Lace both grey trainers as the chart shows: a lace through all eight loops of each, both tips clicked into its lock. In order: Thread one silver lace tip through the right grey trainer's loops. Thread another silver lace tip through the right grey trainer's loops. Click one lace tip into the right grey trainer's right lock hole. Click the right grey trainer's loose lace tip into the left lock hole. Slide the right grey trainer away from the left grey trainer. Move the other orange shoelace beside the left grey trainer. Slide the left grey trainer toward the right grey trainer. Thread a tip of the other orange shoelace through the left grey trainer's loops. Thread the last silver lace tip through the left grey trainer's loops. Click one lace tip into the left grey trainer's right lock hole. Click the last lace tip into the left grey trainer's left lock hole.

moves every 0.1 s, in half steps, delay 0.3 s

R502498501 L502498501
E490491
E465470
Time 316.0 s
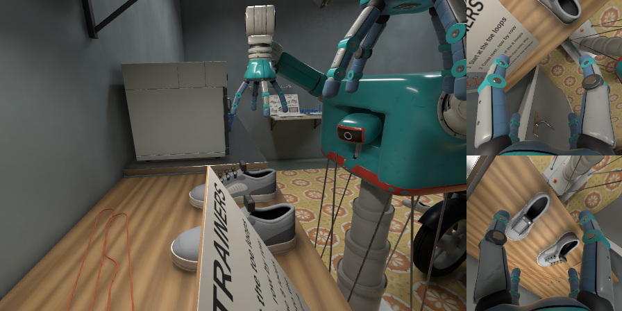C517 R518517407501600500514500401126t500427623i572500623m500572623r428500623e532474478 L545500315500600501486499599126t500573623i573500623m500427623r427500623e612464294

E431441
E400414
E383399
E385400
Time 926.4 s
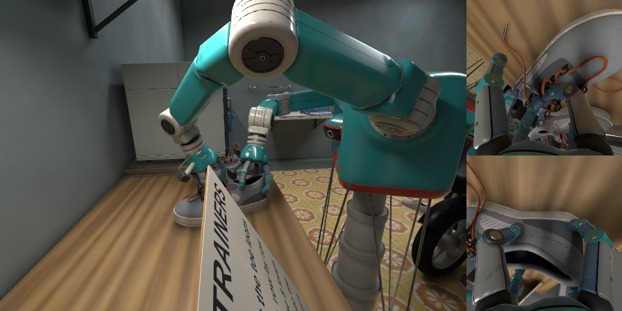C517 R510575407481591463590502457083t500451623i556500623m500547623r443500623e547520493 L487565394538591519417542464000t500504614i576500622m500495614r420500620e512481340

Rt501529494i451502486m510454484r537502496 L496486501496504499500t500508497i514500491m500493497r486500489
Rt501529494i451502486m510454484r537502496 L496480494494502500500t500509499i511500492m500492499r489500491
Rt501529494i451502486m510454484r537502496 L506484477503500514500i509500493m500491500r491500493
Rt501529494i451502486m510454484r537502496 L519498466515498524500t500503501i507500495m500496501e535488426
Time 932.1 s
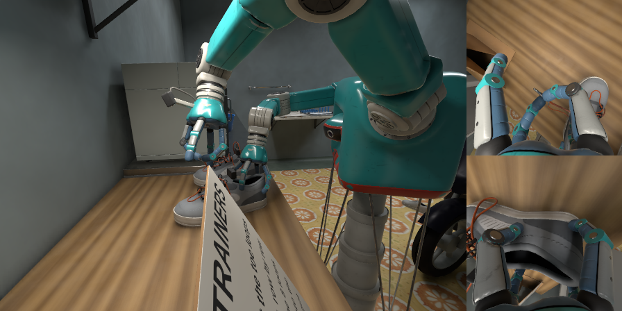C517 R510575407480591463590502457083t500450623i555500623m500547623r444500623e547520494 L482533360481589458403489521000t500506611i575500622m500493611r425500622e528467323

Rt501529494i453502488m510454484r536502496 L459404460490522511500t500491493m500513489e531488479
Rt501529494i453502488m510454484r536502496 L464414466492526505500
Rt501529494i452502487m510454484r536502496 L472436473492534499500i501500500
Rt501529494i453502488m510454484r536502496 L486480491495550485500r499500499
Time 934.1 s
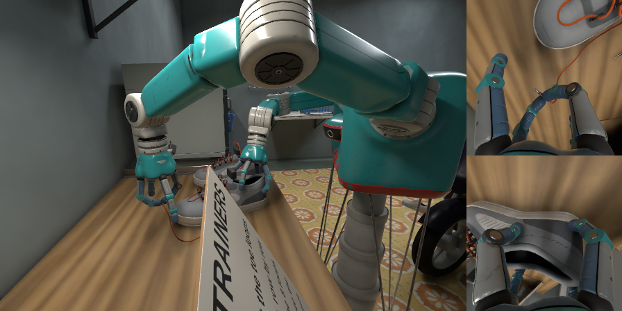C517 R510575407480591464590502457083t500450623i555500623m500547623r444500623e547520494 L456565366501600500582499557000t500506612i575500622m500493611r425500622e515485329

Rt501529494i453502488m510454484r536502496 Lt500488489i498500501m500519483r502500501
Rt501529494i453502488m510454484r536502496 L500498500499500502500t500491493m500514489r503500501
Rt501529494i452502487m510454484r536502496 Lr501500501
Rt501529494i453502488m510454484r536502496 Li501500500
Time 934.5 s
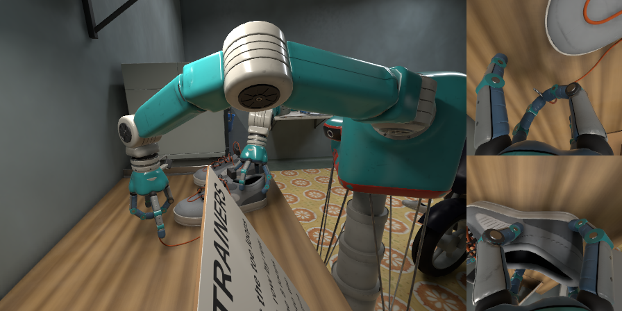C517 R510575407480591464590502457083t500450623i555500623m500547623r444500623e547520494 L451573369500600500586500551000t500506612i575500622m500493611r425500622e509494336

Rt501529494i453502488m510454484r536502496 L503506499r499500500
Rt501529494i453502488m510454484r536502496 L503522499
Rt501529494i452502487m510454484r536502496 L502540501
Rt501529494i453502488m510454484r536502496 L500554500
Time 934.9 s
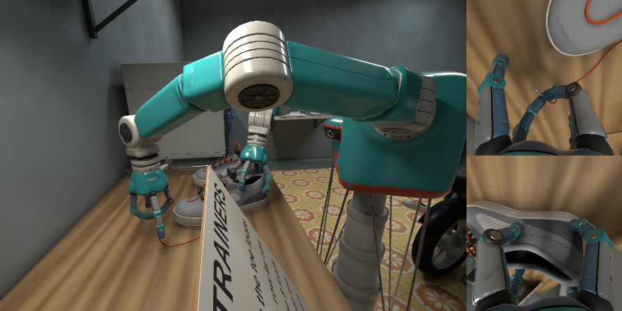C517 R510575407480591464590502457083t500450623i555500623m500547623r444500623e547520494 L450574369500600500586500551000t500506612i574500623m500493612r426500623e509494336

Rt501529494i453502488m510454484r536502496 L503552499
Rt501529494i453502488m510454484r536502496 L503534499t500492493m500513490
Rt501529494i453502488m510454484r536502496 L500516500t500496497m500507496
Rt501529494i452502487m510454484r536502496 Lt500501500m500500501
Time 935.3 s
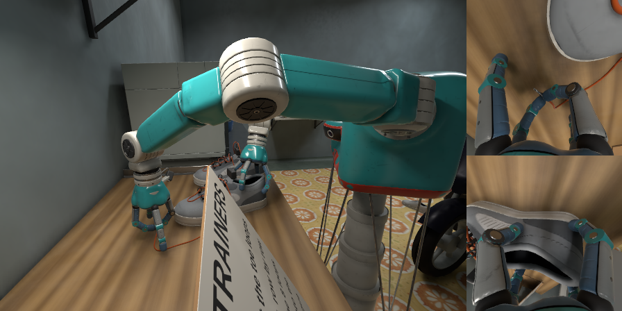C517 R510575407480591464590502457083t500450623i555500623m500547623r444500623e547520494 L450583369500600500586500551000t500506612i575500622m500493612r426500622e508498337

Rt501529494i451502487m510454484r536502496 Lt500502500m500498500
Rt501529494i453502488m510454484r536502496 Lt500503500m500497500
Rt501529494i453502488m510454484r536502496 Lt500504500m500495500
Rt501529494i452502488m510454484r536502496 Lt500506500i505500498m500493500r495500498
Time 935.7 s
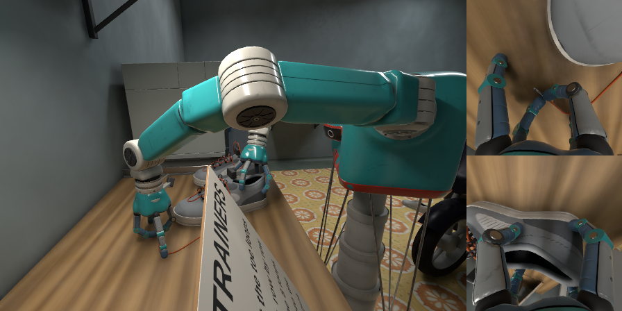C517 R510575407480591464590502457083t500450623i555500623m500547623r444500623e547520494 L450586369499600500586501551001t500507612i575500622m500493612r425500622e507501337

Rt501529494i453502488m510454484r536502496 Li515500491m500495499r490500495
Rt501529494i453502488m510454484r536502496 L503502499t500503499i515500491r483500490
Rt501529494i453502488m510454484r536502496 Li513500490r486500490
Rt501529494i453502488m510454484r536502496 Li510500492r489500492
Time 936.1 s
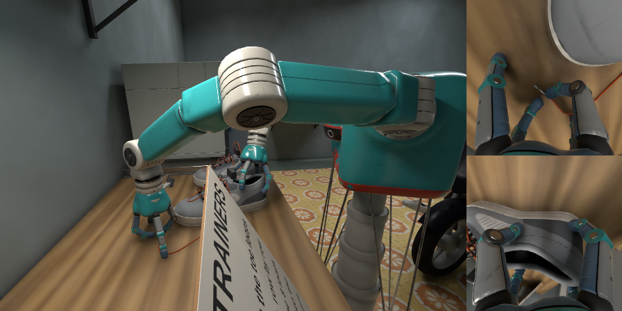C517 R510575407480591464590502457083t500450623i555500623m500547623r444500623e547520494 L450587369499600500586501551013t500513612i581500620m500487612r420500620e507501338

Rt501529494i452502487m510454484r536502496 L504500495i504500496r494500495
Rt501529494i453502488m510454484r536502496 L508508490
Rt501529494i452502487m510454484r536502496 L509510488i503500497
Rt501529494i453502488m510454484r536502496 L505508493i502500498
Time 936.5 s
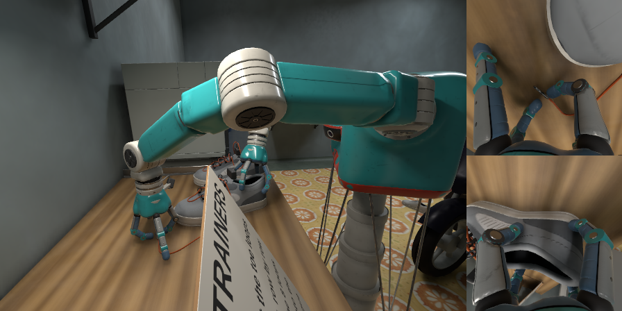C517 R510575407480591464590502457083t500450623i555500623m500547623r444500623e547520494 L450587369500600500586500551015t500514611i593500612m500486611r406500611e507501338

Rt501529494i453502488m510454484r536502496 Li505500496
Rt501529494i452502487m510454484r536502496 L503504499
Rt501529494i452502487m510454484r536502496 Lt500500501
Rt501529494i452502488m510454484r536502496 Lm500500501
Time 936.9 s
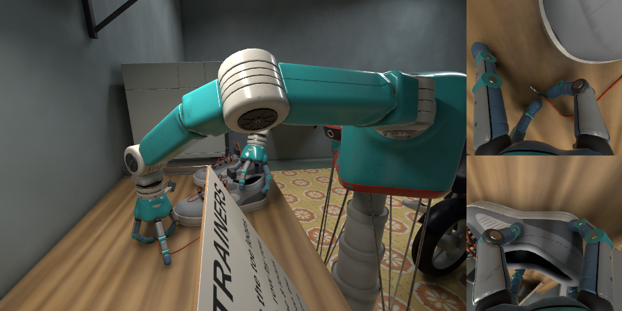C517 R510575407480591463590502457083t500450623i555500623m500547623r444500623e547520494 L451589367499600500586501551015t500514610i593500611m500486611r404500609e508502336

Rt501529494i452502488m510454484r536502496 Li501500499
Rt501529494i453502488m510454484r536502496 Lt500496501m500504501
Rt501529494i453502488m510454484r536502496
Rt501529494i452502488m510454484r536502496 Lt500496501m500504501
Rt501529494i452502488m510454484r536502496 Lt500496501m500504501
Rt501529494i453502488m510454484r536502496 Lt500496501m500504501
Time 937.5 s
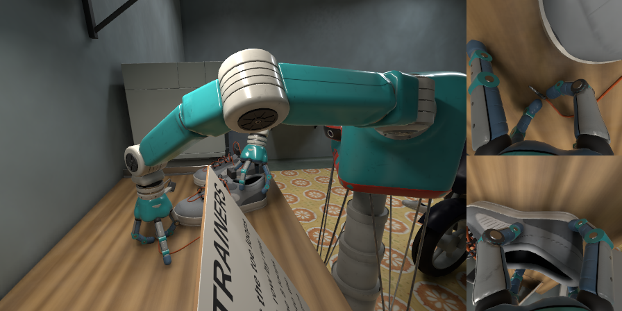C517 R510575407480591464590502457083t500450623i555500623m500547623r444500623e547520494 L451589367499600500586501551010t500511610i595500609m500488611r404500609e508502336

Rt501529494i452502488m510454484r536502496 Lt500496501m500504501
Rt501529494i452502487m510454484r536502496 Lt500498498i501500499m500505497
Rt501529494i452502488m510454484r536502496 Lt500496497i499500500m500506496r502500502
Rt501529494i453502488m510454484r536502496 L503502499i499500501r503500503
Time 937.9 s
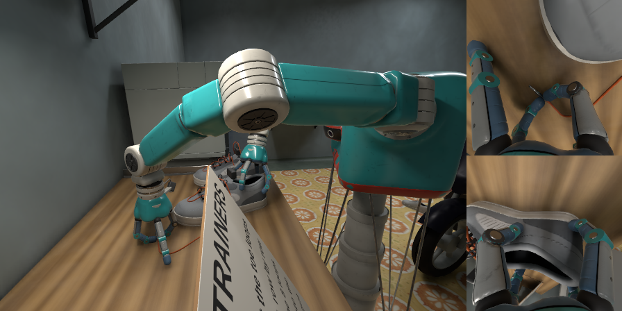C517 R510575407480591464590502457083t500450623i555500623m500547623r444500623e547520494 L451589367499600500586501551002t500507611i595500610m500492611r404500609e508502336

Rt501529494i453502488m510454484r536502496 L503496499m500506497
Rt501529494i453502488m510454484r536502496 L503490499e501488504
Rt501529494i453502488m510454484r536502496 L503484499e501486503
Rt501529494i453502488m510454484r536502496 L501476503i499500501m500507495
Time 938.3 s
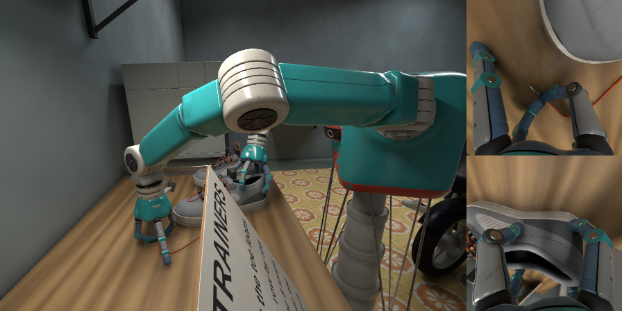C517 R510575407480591464590502457083t500450623i555500623m500547623r444500623e547520494 L451589367499600500586501551000t500506610i594500611m500493611r406500611e508502336

Rt501529494i452502487m510454484r536502496 L502470501
Rt501529494i453502488m510454484r536502496 L500466500t500495496m500508494
Rt501529494i453502488m510454484r536502496 L500462500
Rt501529494i452502488m510454484r536502496 L502472501t500494496i498500501m500510493r501500501
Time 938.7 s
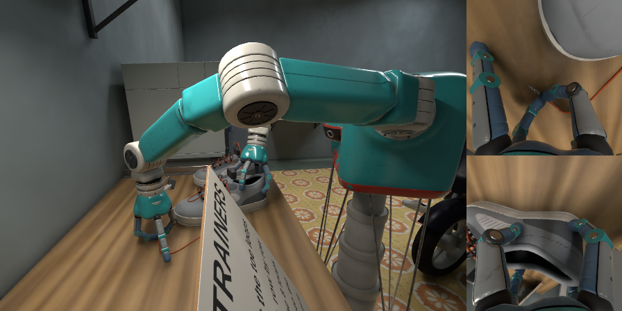C517 R510575407480591464590502457083t500450623i555500623m500547623r444500623e547520494 L452586367500600500586500551000t500506611i594500611m500493611r407500612e508500336

Rt501529494i453502488m510454484r536502496 Lt500493495m500511492
Rt501529494i452502488m510454484r536502496 L501496498
Rt501529494i453502488m510454484r536502496 Lt500492494i496500503m500512490r501500501
Rt501529494i453502488m510454484r536502496
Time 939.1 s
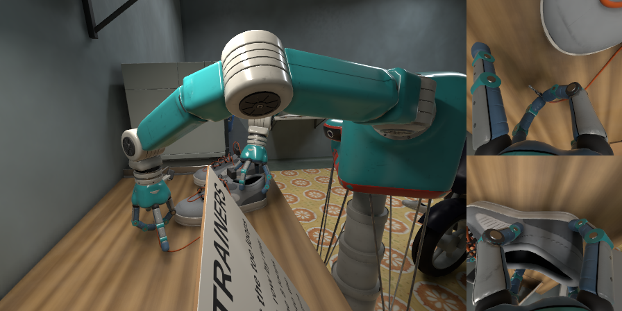C517 R510575407480591464590502457083t500450623i555500623m500547623r444500623e547520494 L451580367500600500586500551000t500506611i592500612m500493611r407500612e509496335

Rt501529494i453502488m510454484r536502496 L502486501t500491493i496500503m500514489r501500501
Rt501529494i452502488m510454484r536502496 L504470501500502500500t500491492i496500502m500515488r501500501
Rt501529494i453502488m510454484r536502496 L506444502500504500500
Rt501529494i452502487m510454484r536502496 L509416503500506500500t500490491i498500501m500516486r501500501
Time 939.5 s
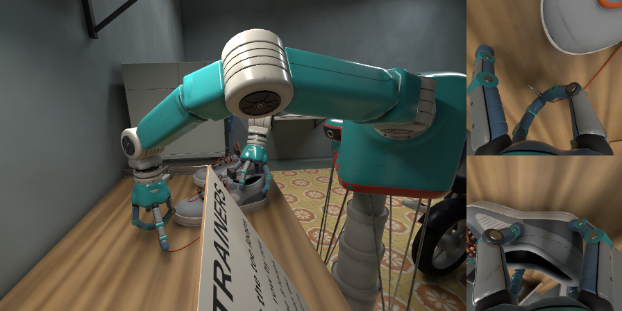C517 R510575407480591464590502457083t500450623i555500623m500547623r444500623e547520494 L451580367500600500586500551000t500506611i589500614m500493611r409500613e509496335

Rt501529494i454502489m510454484r536502496 L519402507501506496500
Rt501529494i453502488m510454484r536502496 L530408511503506491500t500489491i498500501m500518485r502500501
Rt501529494i452502488m510454484r536502496 L551430518506508479500t500488490i498500502m500518484e515468493
Rt501529494i452502488m510454484r536502496 L575458529509506469500t500488489i498500502m500519483r501500501e511480493
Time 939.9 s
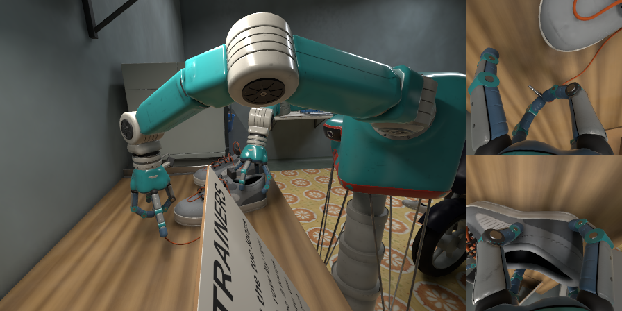C517 R510575407480591464590502457083t500450623i555500623m500547623r444500623e547520494 L452569368500600500587500549000t500506611i585500617m500493611r410500614e511490333

Rt501529494i453502488m510454484r536502496 L593478536512506460500t500487489i498500501m500520482r504500503e507492492
Rt501529494i452502487m510454484r536502496 L601488539514506456500
Rt501529494i453502488m510454484r536502496 L595496543510508455500t500486487i498500501m500521480r501500501
Rt501529494i453502488m510454484r536502496 L582506549506510453500
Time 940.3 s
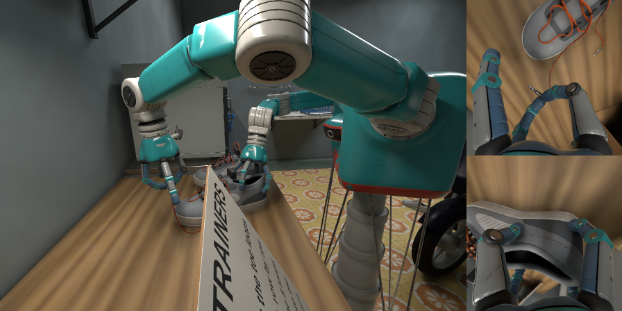C517 R510575407480591463590502457083t500450623i555500623m500547623r444500623e547520494 L466554373517598505588483544000t500506611i583500618m500493611r411500615e515483330

Rt501529494i453502488m510454484r536502496 L561518556501514456500t500485486i498500501m500522478r499500499
Rt501529494i452502488m510454484r536502496 L541530564494516457500
Rt501529494i453502488m510454484r536502496 L525532560493516468500t500484485i498500501m500524476
Rt501529494i453502488m510454484r536502496 L516528550493512478500i498500501r503500502e475532574
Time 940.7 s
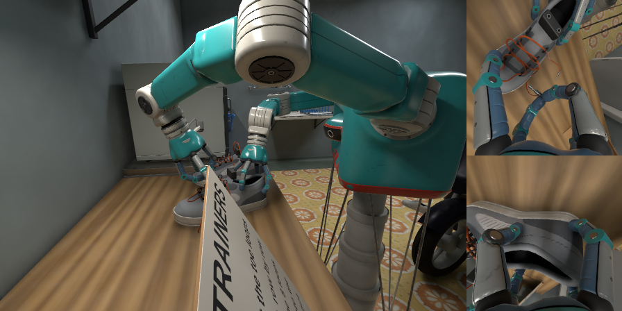C517 R510575407480591464590502457083t500450623i555500623m500547623r444500623e547520494 L484553381545589509582455537000t500505611i581500619m500493612r414500617e513486332

Rt501529494i452502487m510454484r536502496 L511520534495508490500t500484484i498500501m500525475r504500503
Rt501529494i453502489m510454484r536502496 L507510522497504497500t500483484i498500501m500525474r504500503
Rt501529494i452502487m510454484r536502496 L503504510498502499500t500483483i498500501m500526473r502500501
Rt501529494i452502488m510454484r536502496 L501500503i498500501r499500499
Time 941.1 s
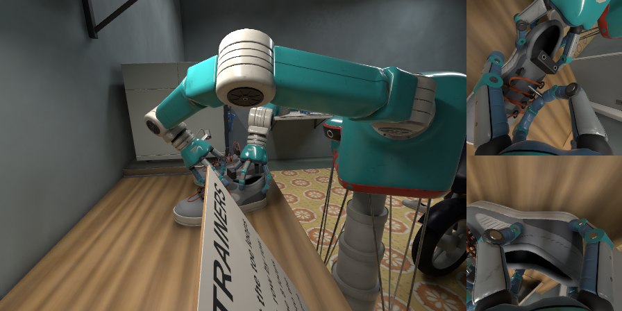C517 R510575407480591464590502457083t500450623i555500623m500547623r444500623e547520494 L491560394566575498572437531000t500505611i579500620m500493612r415500617e505495350

Rt501529494i453502488m510454484r536502496
Rt501529494i453502488m510454484r536502496
Rt501529494i452502488m510454484r536502496
Rt501529494i452502488m510454484r536502496
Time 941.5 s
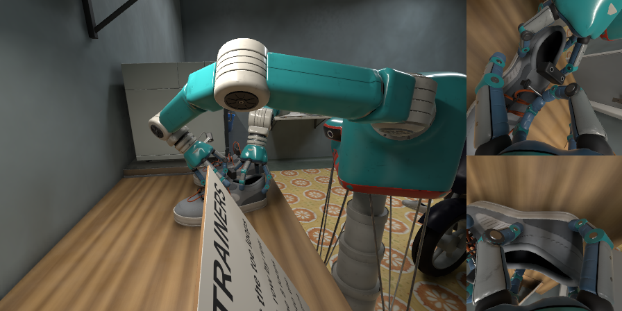C517 R510575407480591464590502457083t500450623i555500623m500547623r444500623e547520494 L491561396567574496571437530000t500505611i577500621m500493612r419500620e505496352

Rt501529494i453502488m510454484r536502496
Rt501529494i453502488m510454484r536502496
Rt501529494i452502488m510454484r536502496
Rt501529494i452502488m510454484r536502496
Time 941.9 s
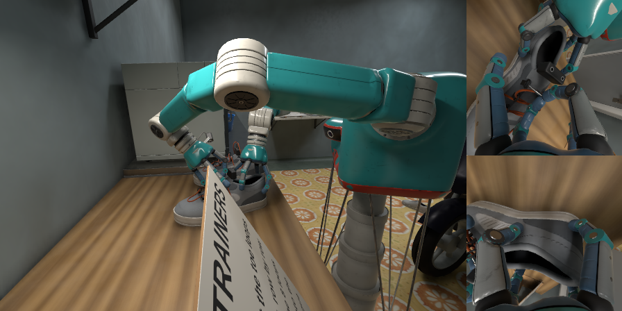C517 R510575407480591464590502457083t500450623i555500623m500547623r444500623e547520494 L491561396567574496572437530000t500505611i576500622m500493612r420500620e505496352

Rt501529494i453502488m510454484r536502496
Rt501529494i453502488m510454484r536502496
Rt501529494i452502488m510454484r536502496 L502498501
Rt501529494i452502488m510454484r536502496 L501498504
Rt501529494i453502488m510454484r536502496 L498500510
Rt501529494i453502488m510454484r536502496 L499502515502498501500
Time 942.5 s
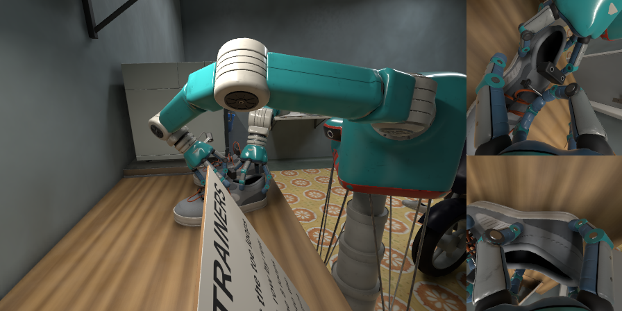C517 R510575407480591464590502457083t500450623i555500623m500547623r444500623e547520494 L491561396567574496572437530000t500505612i576500622m500493612r420500620e505496352

Rt501529494i452502488m510454484r536502496 L501502515
Rt501529494i452502488m510454484r536502496 L502502513502498501500
Rt501529494i453502489m510454484r536502496 L500502511
Rt501529494i452502488m510454484r536502496 L498498506502498501500
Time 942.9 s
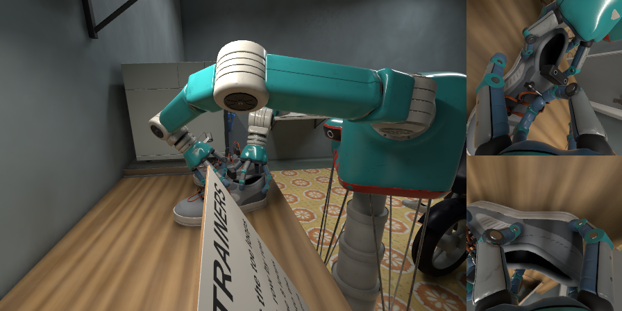C517 R510575407480591464590502457083t500450623i555500623m500547623r444500623e547520494 L491562398567574497572437530000t500505612i576500622m500493612r420500620e505496354

Rt501529494i452501488m510454484r536502496 L497496503505494504500
Rt501529494i451501487m510454484r536502496 L499496504512488507500
Rt501529494i451501487m510454484r536502496 L499496504520484509500
Rt501529494i451501487m510454484r536502496 L500500506522482510500
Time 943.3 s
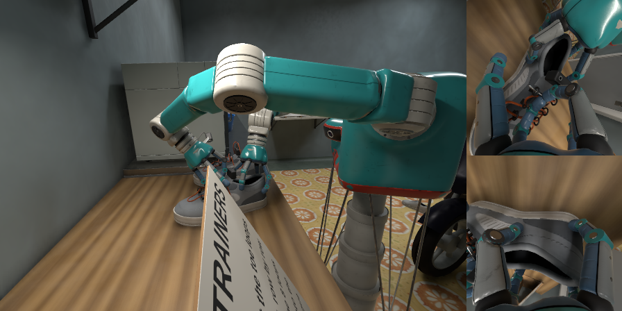C517 R510575407480591464590502457083t500450623i555500623m500547623r444500623e547520494 L490562400567575498571437531000t500505612i576500622m500493612r420500620e504497355

Rt501529494i452501488m510454484r536502496 L502500507518486509500
Rt501529494i454501489m510454484r536502496 L501500504509492503500
Rt501530494i453501488m510454484r536502496 L501498503
Rt501530494i451501487m510455484r536502496
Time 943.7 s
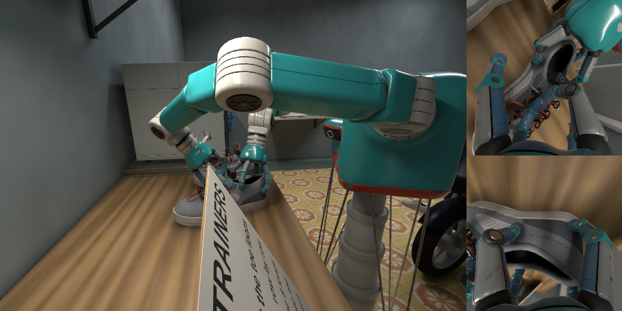C517 R510575407480591463590502457083t500450623i555500623m500547623r444500623e547520494 L490563401562577514572437531000t500505612i576500622m500493612r420500620e506496347

Rt501530494i451501487m510454484r536502496
Rt501530494i451501487m510454484r536502496
Rt501530494i452501488m510454484r536502496
Rt501530494i452501488m510454484r536502496 Lt500483483m500525474r498500499
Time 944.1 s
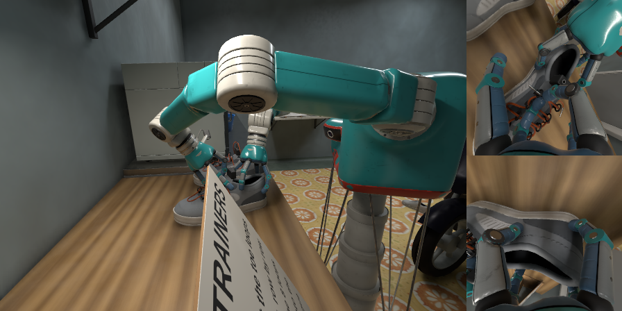C517 R510575407480591463590502456083t500450623i555500623m500547623r444500623e547520494 L490563402560578519571437531000t500506612i576500622m500493612r420500620e506496344

Rt501530494i452501487m510454484r536502496 L501498498502500501500t500490489i507500496m500516484r491500494
Rt501530494i451501487m510454484r536502496 L501498496504498501500t500501496i514500492m500502495r487500490
Rt501530494i451501487m510454484r536502496 Lt500507499i514500492m500494499r490500492
Rt501530494i453501488m510454484r536502496 L501498496t500507500i511500492m500493500r493500494
Rt501530494i453501489m510454484r536502496 L503500492t500507501i509500493m500493501r495500496
Rt501529494i453501488m510454484r536502496 L506502489t500506501m500495501
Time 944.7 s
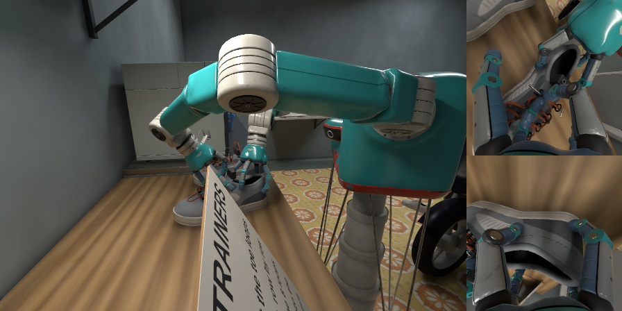C517 R510575407480591463590502456083t500450623i555500623m500547623r444500623e547520494 L490563402559578521571437531001t500507611i585500617m500493610r412500616e507496343

Rt501529494i454501489m510454484r536502496 L509504488t500505502m500498501
Rt501529494i454501489m510454484r536502496 Lt500505502
Rt501529494i454501489m510454484r536502496 L508502496m500501500r497500497
Rt501529494i453501489m510454484r536502496 Lt500503502r497500497
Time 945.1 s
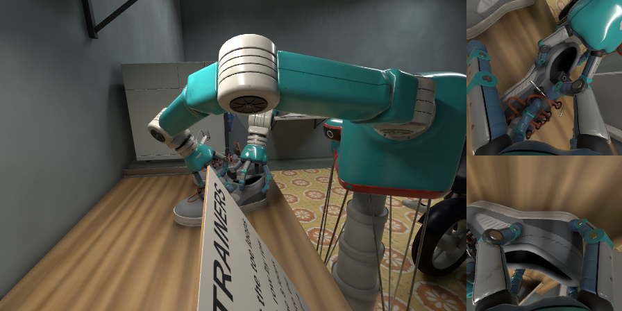C517 R510575407480591464590502457083t500450623i555500623m500547623r444500623e547520494 L490563400559578522571437531013t500513610i596500609m500486611r409500613e507496342

Rt501529494i453501489m510454484r536502496 Lt500503503
Rt501529494i454501489m510454484r536502496 Lm500500501r496500497
Rt501529494i454501489m510454484r536502496
Rt501529494i453501489m510454484r536502496 Lt500502503r497500498
Rt501529494i453501489m510454484r536502496 Lr497500497
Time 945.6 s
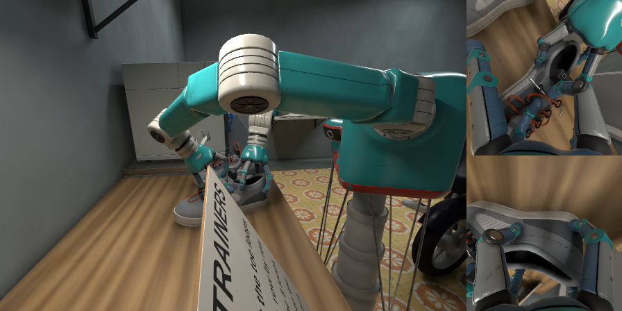C517 R511575407481591464590502457083t500450623i555500623m500547623r444500623e547520493 L490563400559578522571437531014t500514611i597500608m500487611r409500613e507496341

Rt501529494i453501489m510454484r536502496 Lt500496501m500505500r497500497
Rt501529494i453501489m510454484r536502496 Lt500494500
Rt501529494i453501489m510454484r536501496 Lt500494499m500506499
Rt501529494i453501489m510454484r536501496 Lt500494499m500506499
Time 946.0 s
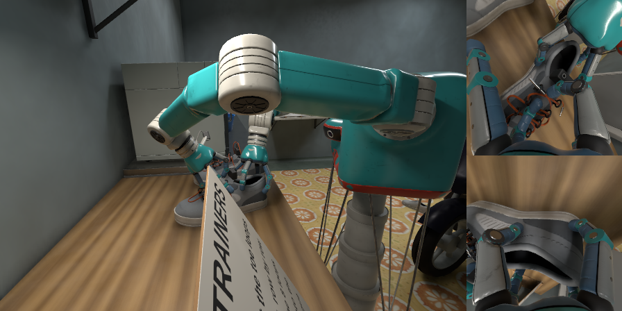C517 R511575407480591464590502457083t500450623i555500623m500547623r444500623e547520493 L490563400559577522571437530012t500513612i597500608m500488612r406500610e507496341

Rt501529494i453501489m510454484r536501496 Lt500494499m500506499
Rt501530494i453501488m510454484r536501496 Lt500499499m500505500
Rt501530494i453501488m510454484r536501496 Lt500497498m500503498
Rt501529494i453501489m510454484r536501496 Lt500490492i498500502m500514488r503500503
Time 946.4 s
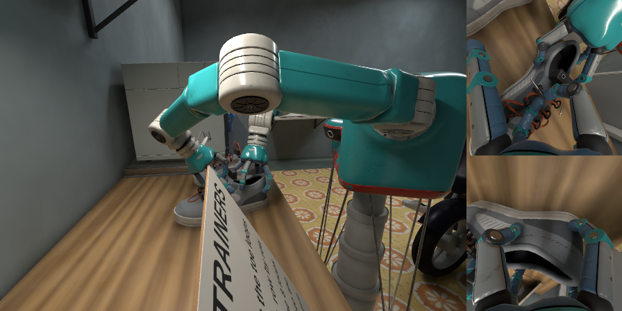C517 R511575407480591464590502457083t500450623i555500623m500547623r444500623e547520493 L490564400559578521572437530001t500507612i597500608m500493612r404500608e507496341

Rt501529494i452501488m510454484r536501496 Lt500483485i495500504m500522478r505500504
Rt501529494i452501488m510454484r536501496 Lt500481482i493500505m500525473r505500504
Rt501530494i453501489m510454484r536501496 Li495500504r505500504
Rt501530494i453501489m510454484r536501496 L503498499i495500504r505500504
